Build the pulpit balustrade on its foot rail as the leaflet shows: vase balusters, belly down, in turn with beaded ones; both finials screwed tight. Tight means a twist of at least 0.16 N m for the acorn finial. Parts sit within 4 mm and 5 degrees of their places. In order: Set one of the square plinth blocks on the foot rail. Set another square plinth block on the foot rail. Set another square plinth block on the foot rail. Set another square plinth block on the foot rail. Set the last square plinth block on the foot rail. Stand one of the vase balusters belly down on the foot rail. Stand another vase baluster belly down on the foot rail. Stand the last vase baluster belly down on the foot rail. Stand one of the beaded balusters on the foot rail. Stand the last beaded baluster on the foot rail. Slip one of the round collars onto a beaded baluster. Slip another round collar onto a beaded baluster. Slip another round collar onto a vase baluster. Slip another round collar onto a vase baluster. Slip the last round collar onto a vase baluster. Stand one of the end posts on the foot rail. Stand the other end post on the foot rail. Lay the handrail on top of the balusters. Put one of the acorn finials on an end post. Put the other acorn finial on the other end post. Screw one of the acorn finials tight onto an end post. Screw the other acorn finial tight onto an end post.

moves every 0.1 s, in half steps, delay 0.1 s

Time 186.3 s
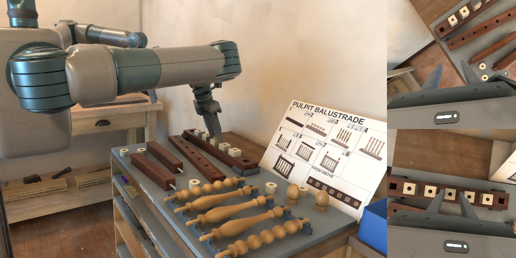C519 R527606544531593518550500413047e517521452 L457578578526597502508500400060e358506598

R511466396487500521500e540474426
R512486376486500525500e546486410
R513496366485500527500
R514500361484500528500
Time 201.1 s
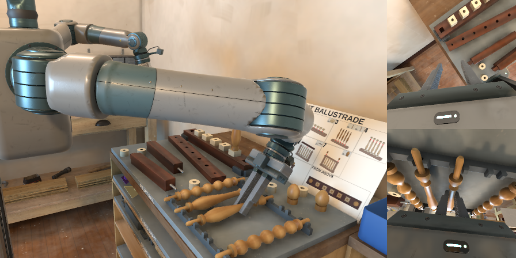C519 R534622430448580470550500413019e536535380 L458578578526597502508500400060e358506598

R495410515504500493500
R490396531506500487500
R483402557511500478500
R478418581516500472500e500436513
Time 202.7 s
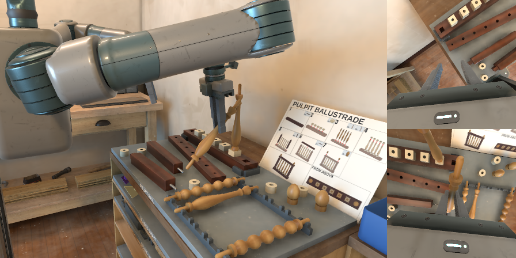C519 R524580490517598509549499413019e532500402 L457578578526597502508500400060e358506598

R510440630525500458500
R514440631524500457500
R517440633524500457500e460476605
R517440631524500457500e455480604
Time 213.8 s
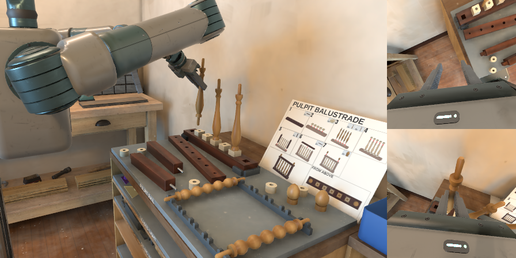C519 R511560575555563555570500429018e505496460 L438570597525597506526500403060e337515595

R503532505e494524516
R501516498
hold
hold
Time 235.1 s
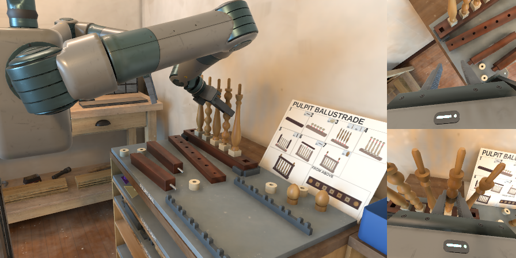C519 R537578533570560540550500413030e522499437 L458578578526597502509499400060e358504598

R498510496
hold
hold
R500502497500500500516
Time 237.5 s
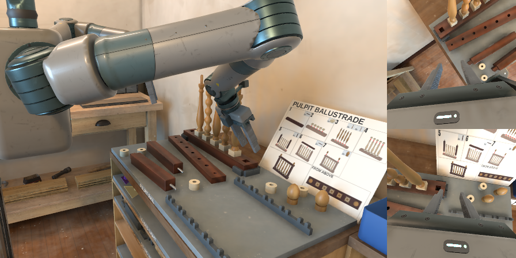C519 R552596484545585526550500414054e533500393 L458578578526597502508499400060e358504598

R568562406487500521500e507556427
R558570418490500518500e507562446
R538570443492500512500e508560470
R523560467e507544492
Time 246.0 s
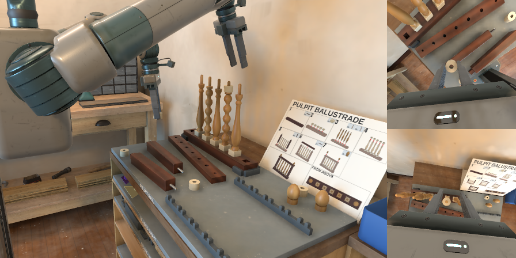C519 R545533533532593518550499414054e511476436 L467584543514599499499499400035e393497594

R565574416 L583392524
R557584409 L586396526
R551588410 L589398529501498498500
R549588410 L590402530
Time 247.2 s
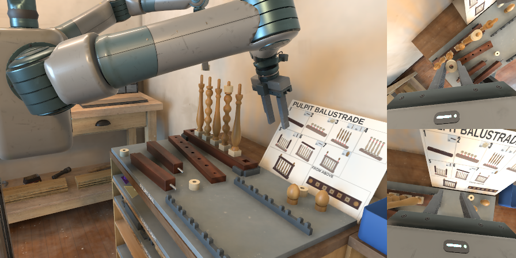C519 R575578488533593519550500414054e532496396 L514538559514599499500499400035e420479576

R547590411e511552441 L520534507
R547588411 L507530504
R544590412 L499516502500500500500
R541596419 L497504500
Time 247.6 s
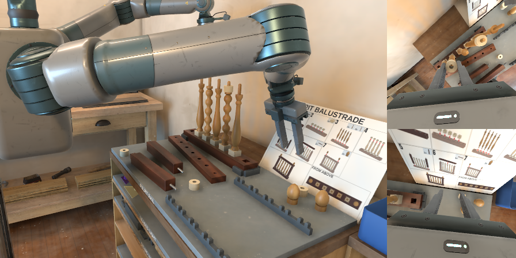C519 R583594473533593519550500414054e534505384 L518542560514599500500500400035e424482575

R536600431
R525590453
R512570474
R503540490
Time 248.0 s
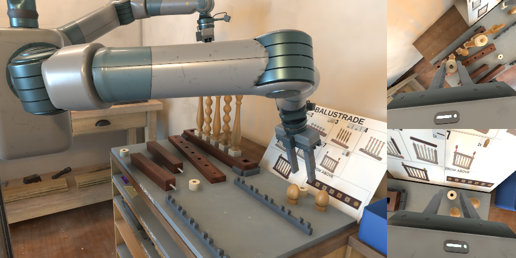C519 R590610462532593519550500414054e535516377 L518543560514599500500500400035e424482575

hold
hold
hold
hold
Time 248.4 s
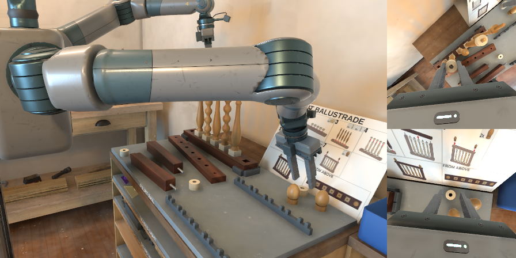C519 R590614461533593519550500413054e536519377 L518543560514599500500500400035e424482575

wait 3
R496496502 L496498502
L495498503
hold
hold
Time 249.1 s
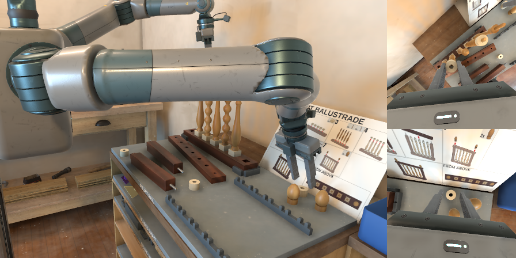C519 R590614462533593519550500413054e536519377 L518543561514599500500500400035e424482575

R497498500
hold
R497500500e502502513
R497516500e503506515 L497502497
R496532499 L497506497
R496544499 L496518499
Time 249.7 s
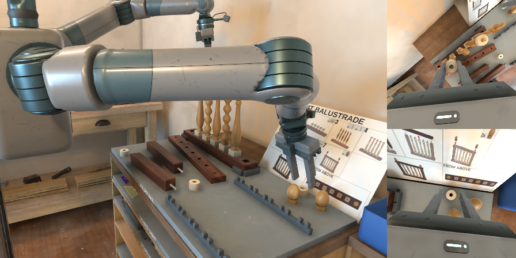C519 R590615462533593519550500413054e536518377 L518543561514599500500500400035e424482575

R497544500500502500500 L496530499
R497530500 L497540500
R497514500 L497542500
L496542499
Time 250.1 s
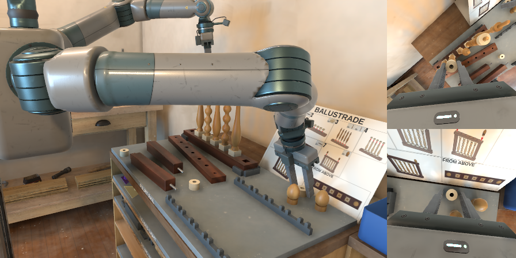C519 R590622462533593518550500413054e536522379 L518547561514599500500500400035e424485576

L496538499
L497524497
hold
hold
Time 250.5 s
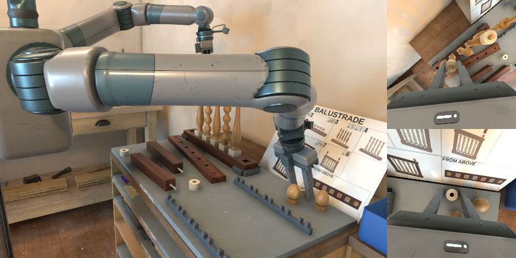C519 R590623462533593518549500413054e536523379 L518554561514599500500500400035e424488578

L497498500
L497498500
R497498500500500500468 L497498500500500500512
hold
hold
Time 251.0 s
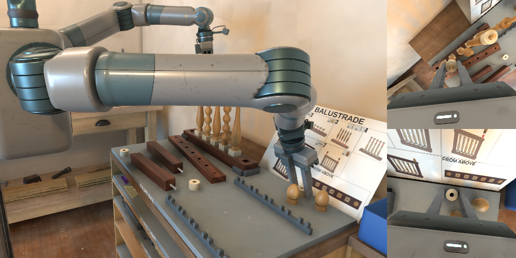C519 R590623462533593518549500413035e536523379 L518555561514599500500500400035e424488578

hold
hold
hold
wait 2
R497472500 L497472500
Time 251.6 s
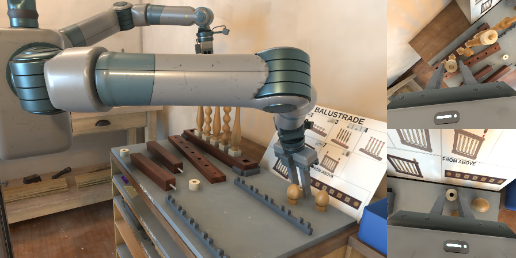C519 R590623462533593518549500413035e536523379 L518555561514599500500500400047e424488578

R496442502 L496444499
R489406509 L488420495500504500500
R480384520e495442503 L475416492498510499500
R467376535e493434515 L458442488497520497500e469478508
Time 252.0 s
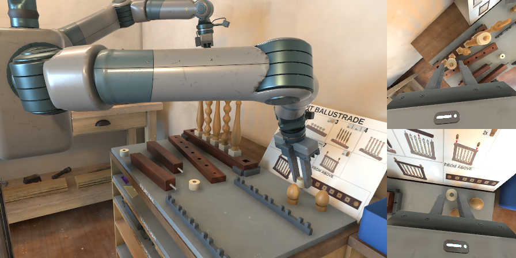C519 R589613463533593519550500413035e536519377 L517546560514599500499500400047e424485576

R458378549e492430525 L442476484495530496507
R449384559 L425514480495538496500
R447386565 L416536475494544495500
R445388566 L410548473494546495500
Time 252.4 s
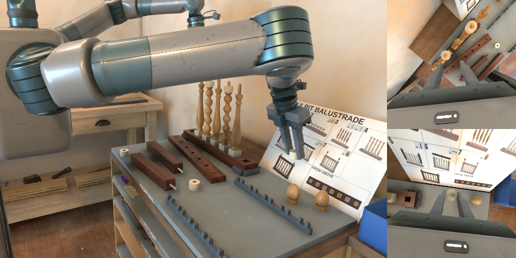C519 R582592471533593519549500413035e534507380 L507542557516599495481498402054e416482580

R444388565 L407550470494548495500
R444390565 L405552469494548495500
R441392568e482440558 L407556467494548495500
R440396570500498500500e479440564 L407558467493548496500e433550538
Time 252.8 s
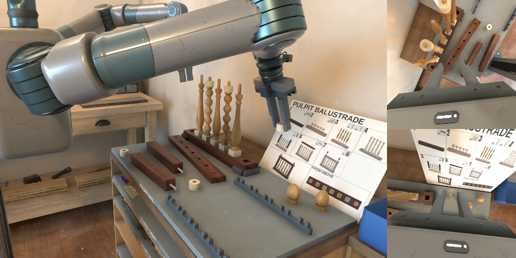C519 R573573482533593518549500413035e532496387 L492551552517598488454497411054e402490589

R439398571 L407564470493548496500e437550533
R436402574 L407568470493548496500e436554532
R435404576 L405572469493548496500e434558530
R433406577 L405576469493548496500e438560526
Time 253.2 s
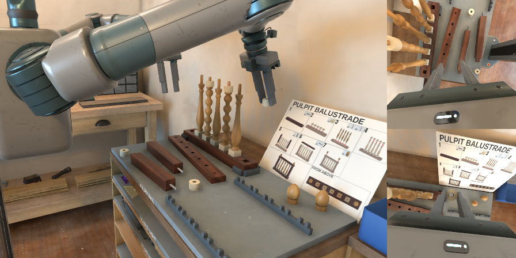C519 R562556495533593519550500413035e528485397 L476563547515597479430496429054e390498595

R432410579 L405578469494548495500e439558522
R434416580 L405582469494548495500e442560519
R436426577 L407586467494548495500e440560517
R445454564 L405590469493546496500e444558513
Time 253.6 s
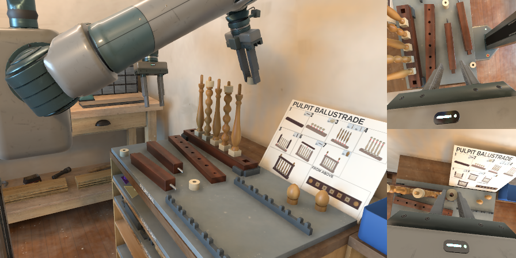C519 R550541509533593518550499413035e522477410 L460577542512595472413496452054e378508599

R455484549 L405592469493546496500
R472516529 L407592467494548495500
R485534514 L408594469494548495500
R495530503 L416598472494544495500
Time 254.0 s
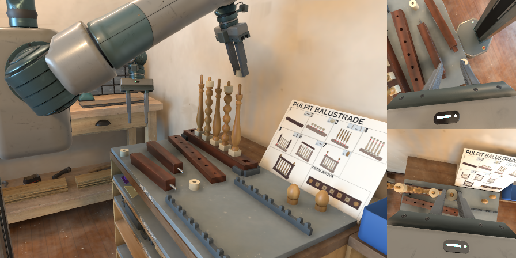C519 R543538518533593518550499413035e517473420 L444593537506594466402498478054e368518601

L426602476495536496500e467546501
L448592481497524497500
L468572488498514499500
L487542494
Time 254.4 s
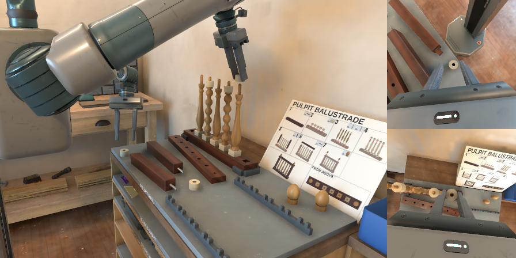C519 R543542518533593519550500413035e518475420 L432610533501593462400500499054e361527601

hold
hold
hold
hold
hold
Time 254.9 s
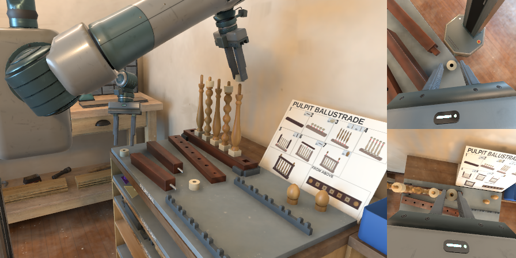C519 R543542518533593519550500413035e518475420 L431614533500593462400500500054e362529601

R498498496 L500498497
R500500494 L501498496
R501500493
L501498496
R500498494
hold
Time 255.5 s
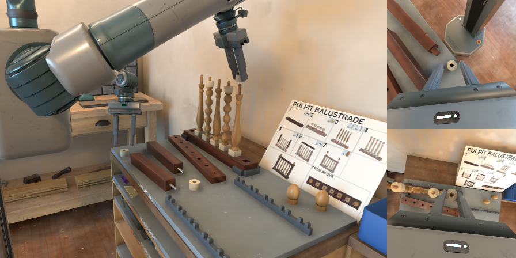C519 R543542518533593519550500413035e518475420 L432614532500593462400500500054e362529601

hold
R498502496 L500516497
R500508494 L500534494
R500520494 L500546494
R500530494 L501544496
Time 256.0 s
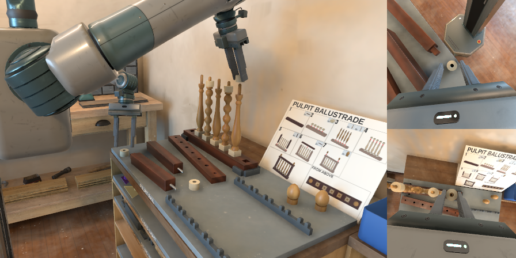C519 R543542518533593519550500413035e518476420 L432617532500593462400500500054e363530601

R500540494 L500530497
R498544496
R498542496
R498536496
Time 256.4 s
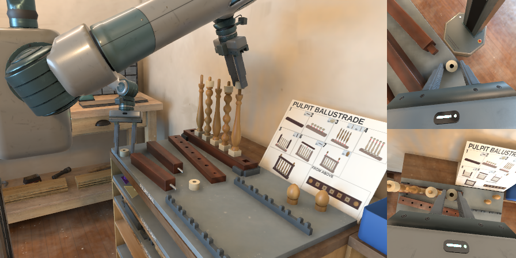C519 R543549518533593518550500413035e520478420 L432623532500593462400500500054e364533601

R498524496
hold
hold
R500500497
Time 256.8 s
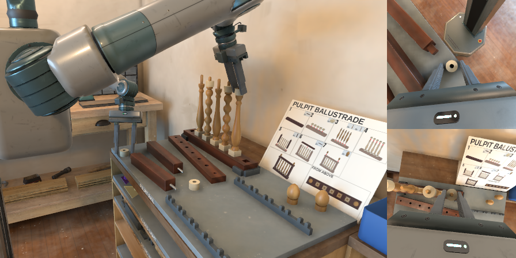C519 R543554517533593519550500413035e521481420 L432623532500593462400500500054e364533601

hold
R500500497500500500512 L500498497500502500468
hold
hold
hold
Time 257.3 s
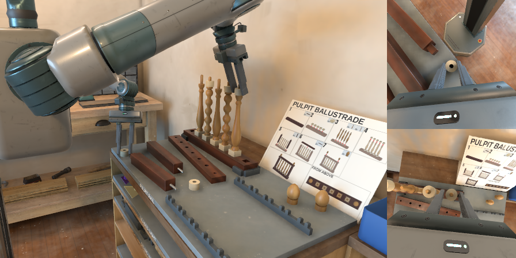C519 R543554517533593519550500413047e521481420 L432623532500593462400500501035e364533601

hold
hold
R500470497 L498472499
R498444496 L503444500500498500500e494474500
R492424491500502500500 L512410505e496460502
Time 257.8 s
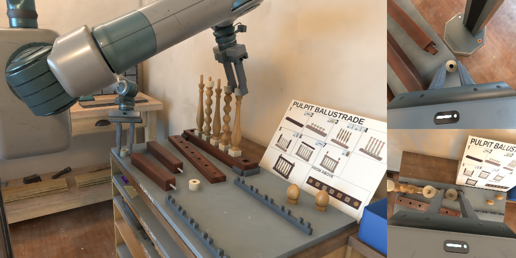C519 R543553517533593518550499413047e521480420 L432622532500593462400500501035e364533601

R484424481500504500500e490478499 L525390511500498500500e503452500
R475450468500508500500e486470483 L544382519500496500500e516452500
R470482458502512501500e490474475 L560384528500494500500e528452501
R468510454500514500500 L573390534500492500500
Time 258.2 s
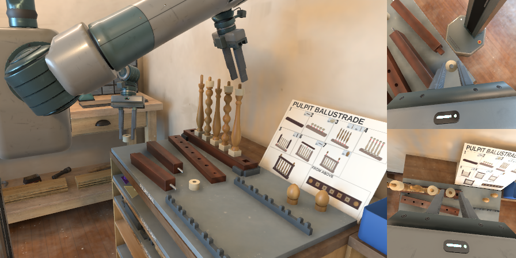C519 R541541515533593518548500413047e519475418 L436605534501593462400501499035e363525601

R468526457500512500500 L580396539500492500500
R461544450500514500500 L581398541500492500500
R451562437499518502507 L581398541500492500500
R441578425499522502500 L582398539500492500500e560454491
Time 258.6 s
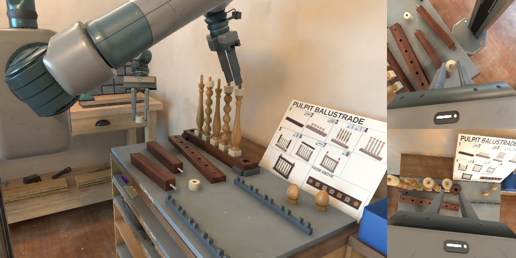C519 R536545508535592516541500409047e518472413 L449587541502593462400500495035e370518601

R437590420499524502500 L584400541502492501500e562450490
R436596418502524501500 L585402542503492500500
R437602420500524500500 L588406544501492498500
R439604424499522502500 L591408544501490498500
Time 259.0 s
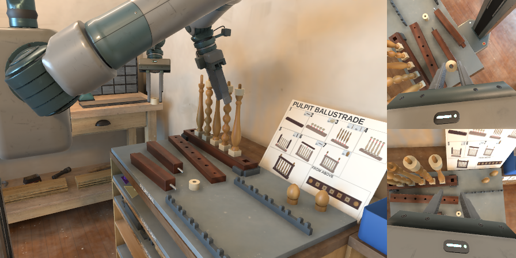C519 R526560495536592511528500404054e520473408 L463570549504593462401500490035e379509599

R441606428499520502500e517536514 L593412546500490500500
R444608430500520503500e517538517 L596414548501490498500
R444610430499520502500e520548525 L596416548501490498500
R445612432499520502500e522560532 L599420548501490498500
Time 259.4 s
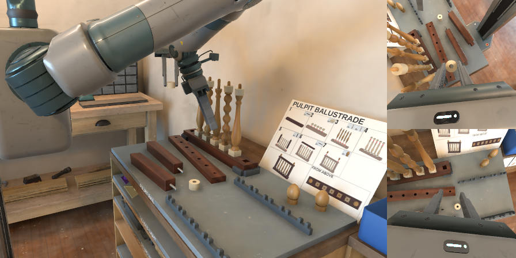C519 R516578483538592506516500401054e523478410 L479554558506592462401500485035e392503596

R447614433500520500500e525570535 L599422548503490500500
R453616441500518500500e527586539 L600428549503490500500
R459616449500514500500e533608529 L596438548503490500500
R472598465499510502500e533618517 L581466541501490498500
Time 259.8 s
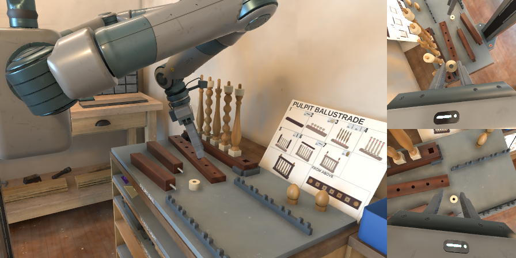C519 R507598472538593502504500400054e526489416 L496541567507592462402499479035e408496589

R483576480e530610499 L562496529
R491542489e519574493 L538524520
R494520495e510538495 L519538511504498498500
L506530505
